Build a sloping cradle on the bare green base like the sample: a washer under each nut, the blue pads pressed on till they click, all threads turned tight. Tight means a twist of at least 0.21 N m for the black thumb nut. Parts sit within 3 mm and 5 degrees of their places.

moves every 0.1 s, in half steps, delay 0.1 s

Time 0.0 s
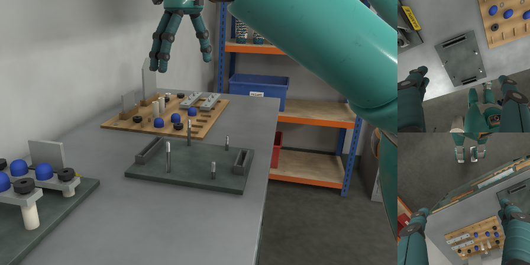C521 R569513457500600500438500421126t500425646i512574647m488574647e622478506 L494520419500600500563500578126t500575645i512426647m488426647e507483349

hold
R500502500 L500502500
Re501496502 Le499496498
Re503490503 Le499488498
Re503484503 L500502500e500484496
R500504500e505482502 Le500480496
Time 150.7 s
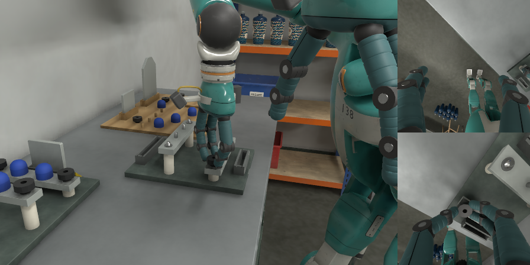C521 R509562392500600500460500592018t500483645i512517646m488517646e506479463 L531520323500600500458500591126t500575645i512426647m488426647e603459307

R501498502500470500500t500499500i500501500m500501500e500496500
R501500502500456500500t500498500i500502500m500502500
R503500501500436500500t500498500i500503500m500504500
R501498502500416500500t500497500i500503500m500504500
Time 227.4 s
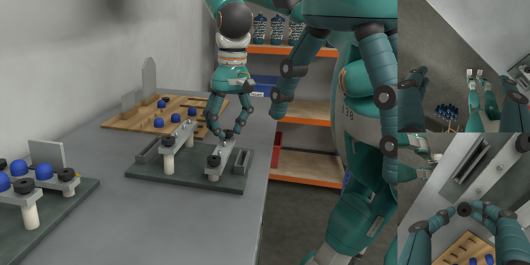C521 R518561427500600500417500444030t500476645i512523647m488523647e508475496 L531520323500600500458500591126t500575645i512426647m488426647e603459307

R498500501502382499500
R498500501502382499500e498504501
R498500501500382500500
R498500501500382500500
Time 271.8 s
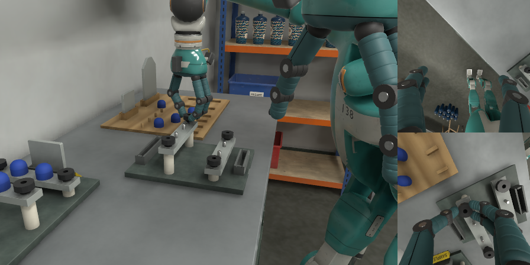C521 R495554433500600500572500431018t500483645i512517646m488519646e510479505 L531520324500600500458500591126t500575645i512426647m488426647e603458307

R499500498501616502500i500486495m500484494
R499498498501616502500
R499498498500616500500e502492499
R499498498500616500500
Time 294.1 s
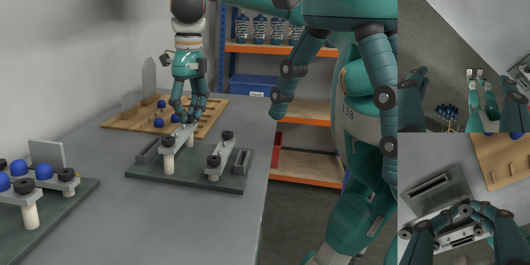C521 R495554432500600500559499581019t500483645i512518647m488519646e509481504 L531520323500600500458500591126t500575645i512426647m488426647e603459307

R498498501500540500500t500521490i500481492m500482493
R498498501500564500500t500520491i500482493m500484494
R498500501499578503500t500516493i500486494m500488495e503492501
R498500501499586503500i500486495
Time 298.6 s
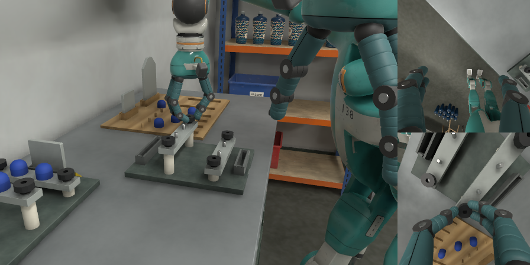C521 R496555432501600500407500464017t500483645i512515646m488518646e510475503 L531520323500600500458500591126t500575645i512426647m488426647e603459307

R500500500500524500500
hold
hold
R499498503t500518492i500488496m500484494
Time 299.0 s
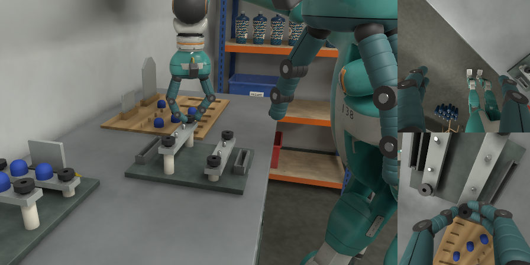C521 R496555432500600500402500482017t500483645i512515646m488519647e510475503 L531520323500600500458500591126t500575645i512426647m488426647e603459307

Rt500506498i500496499m500494499
R501496502t500499500i500501500m500501500
R501490502t500498500i500502500m500502500
R499476503t500497500i500503500m500503500e505486502
R497462508500504500500t500496499i500503499m500503499e511478508
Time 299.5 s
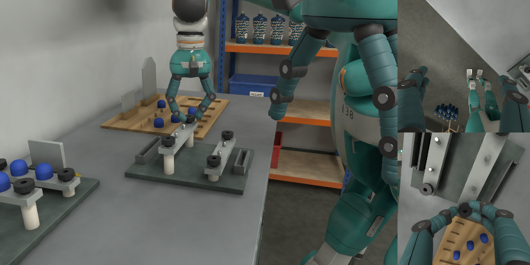C521 R496553432501600500402500482022t500481645i512518647m488521647e510475503 L531520323500600500458500591126t500575645i512426647m488426647e603459307

R494466532500510500500t500494500i500507500m500504500
R487474560500516500500
R481486588502524499500t500496501
R477492603500530500500
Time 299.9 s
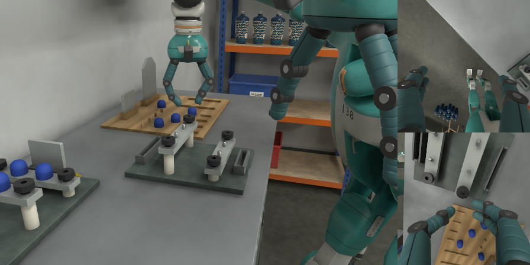C521 R494546442500600500400500492032t500475645i512524646m488524647e514472510 L531520323500600500458500591126t500575645i512426647m488426647e603459307

R476500610500532500500m500501500
R476508613503532501500
R476522605503530501500
R478536591502526499500
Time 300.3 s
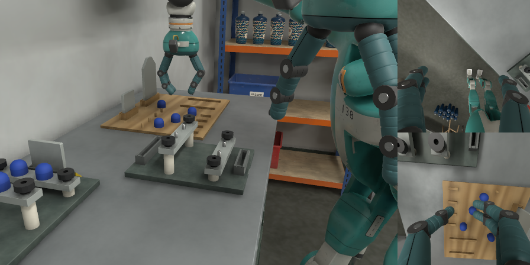C521 R488547466500600500401500516034t500474645i512525646m488525647e525474527 L531520323500600500458500591126t500575645i512426647m488426647e603459307

R484550566500516500500
R491556540
R496548520
R499536507e495500494
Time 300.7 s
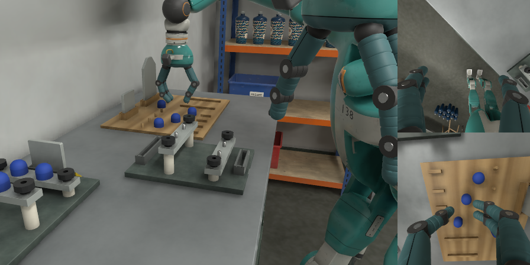C521 R485558479500600500403500526034t500474645i512525646m488525647e530478535 L531520323500600500458500591126t500575645i512426647m488426647e603459307

R501520502
hold
R500500500
hold
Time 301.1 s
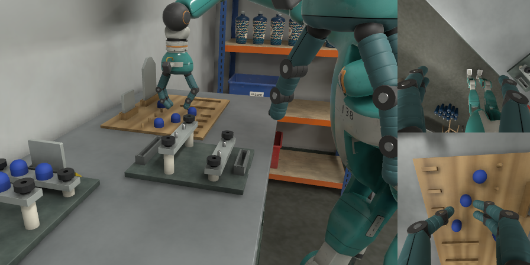C521 R485562479500600500403500525034t500474645i512525646m488525647e530478534 L531520323500600500458500591126t500575645i512426647m488426647e603459307

hold
R496510497
R496520496
R496526496
R496528497
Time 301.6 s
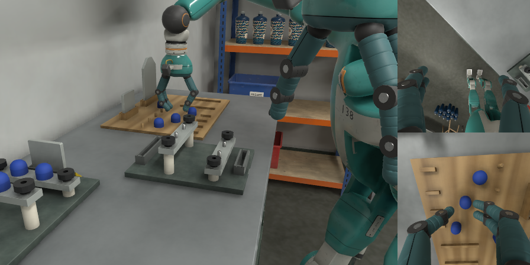C521 R485564479500600500403500525034t500474645i512525646m488525647e529478533 L531520323500600500458500591126t500575645i512426647m488426647e603459307

R499526498
R500518500
R500510500
hold
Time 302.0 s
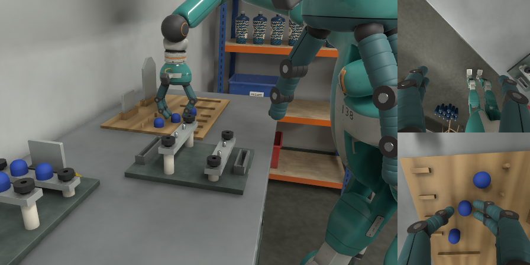C521 R484569478500600500403500526034t500474645i512525646m488525647e527479532 L531520323500600500458500591126t500575645i512426647m488426647e603459307

hold
hold
Rt500508500i500492500m500491500
Rt500503499i500498500m500497499
Rt500512497i500492498m500491498
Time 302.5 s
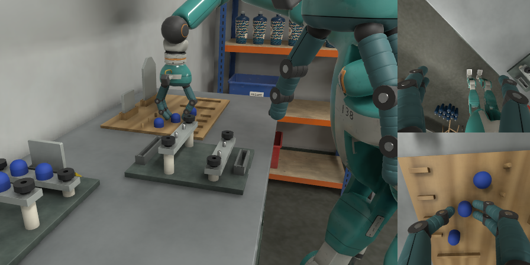C521 R484570478500600500403500525028t500477646i512522647m488522647e527480531 L531520323500600500458500591126t500575645i512426647m488426647e603459307

Rt500505500i500495500m500494500
Rt500503501m500496501
Rt500500501i500500501m500499500
Rt500511495i500493497m500492496
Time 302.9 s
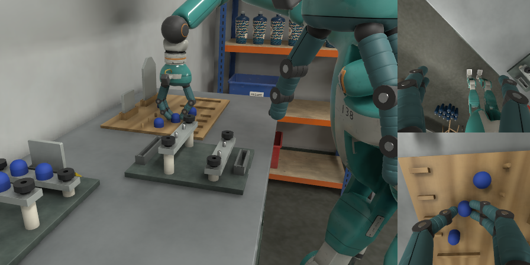C521 R484569478500600500403500525020t500481646i512518647m488519647e527480532 L531520323500600500458500591126t500575645i512426647m488426647e603459307

Rt500521490i500486494m500485493
R500490500t500523488i500483493m500482493
R502468499t500524488i500482493m500481492
R507448492t500523489m500480492
R517432480
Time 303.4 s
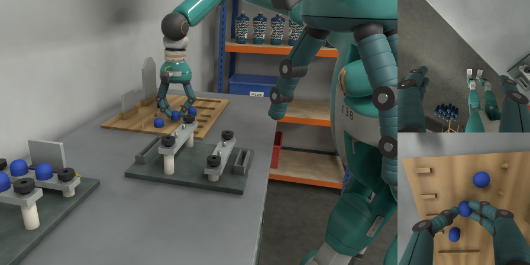C521 R484566478500600500403500525016t500484644i512517646m488518646e528479532 L531520323500600500458500591126t500575645i512426647m488426647e603459307

R537432462
R560446437
R574466416
R581484406e466480454
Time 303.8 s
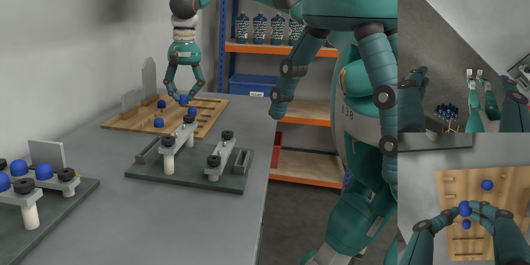C521 R492553470500600500403500525016t500484644i512517646m488518646e529476533 L531520323500600500458500591126t500575645i512426647m488426647e603459307

R575496398
R562500391500500500500
R547502383
R527500375
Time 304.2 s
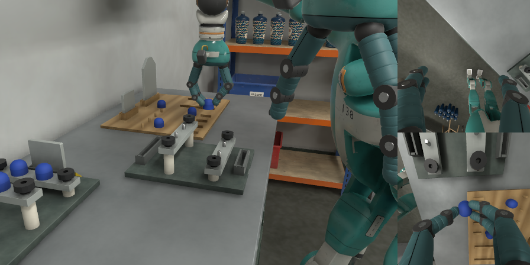C521 R509551448500600501403499525016t500484644i512517646m488518646e519472519 L531520323500600500458500591126t500575645i512426647m488426647e603459307

R512502376e454490376
R500504379e466496374
R495506391e477504391
R493512405e485510407
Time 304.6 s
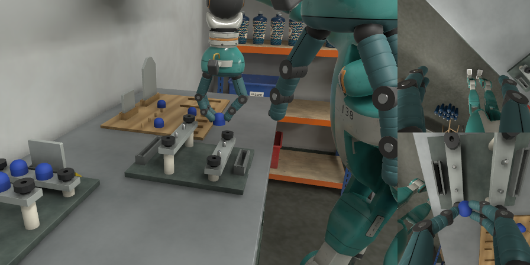C521 R513551420500600501403500525016t500484644i512517646m488518646e509471492 L531520323500600500458500591126t500575645i512426647m488426647e603459307

R495518431
R497522457
R498520479
hold
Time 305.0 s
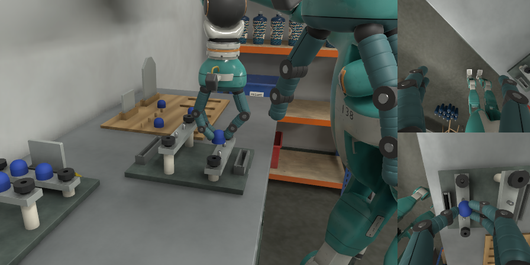C521 R512555404500600501403500525016t500484644i512517646m488518646e506473475 L531520323500600500458500591126t500575645i512426647m488426647e603459307

R499502498
hold
hold
R502502499501500502500
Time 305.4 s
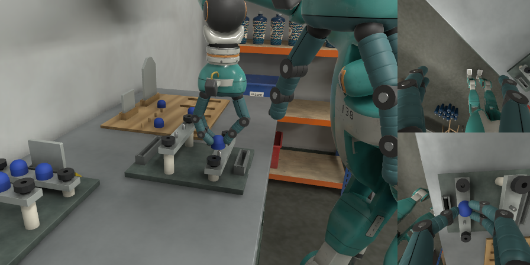C521 R512556403500600500403500525016t500484644i512517646m488518646e506474474 L531520323500600500458500591126t500575645i512426647m488426647e603459307

R502506499504500503500
R502508499505500502500
R502510499
R500510500
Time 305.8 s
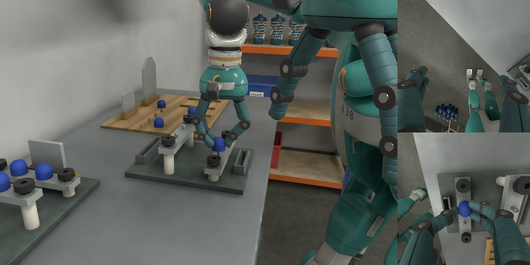C521 R512558403499600503403498525016t500484644i512517646m488518646e506474472 L531520323500600500458500591126t500575645i512426647m488426647e603459307

R501512502
R500510500
R500510500
R500512500
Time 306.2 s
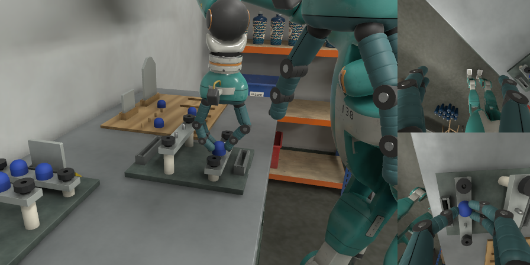C521 R512560403499600503403498525016t500484644i512517646m488518646e506476472 L531520323500600500458500591126t500575645i512426647m488426647e603459307

R499512498
R497510499
R498512501
R498516501
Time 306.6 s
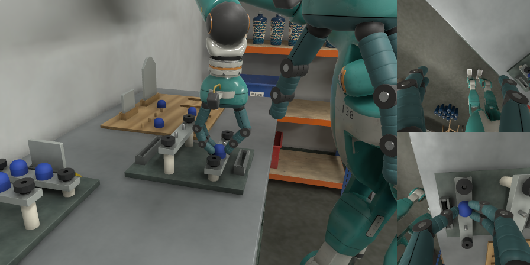C521 R512561403499600503403498526016t500484644i512517646m488518646e505477471 L531520324500600500458500591126t500575645i512426647m488426647e603459307

R497520499
R498524501
R498528501
R497530499
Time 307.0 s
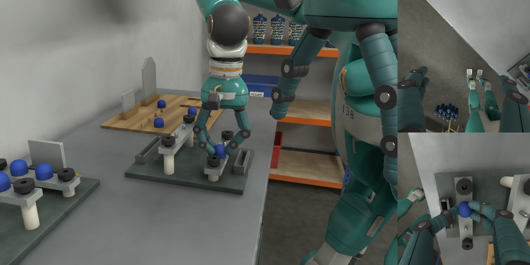C521 R512562403498600502403498526016t500484644i512516645m488518646e505477471 L531520324500600500458500591126t500575645i512426647m488426647e603459307

R497534499
R496502497500500500500 L496502497
hold
hold
R497504499
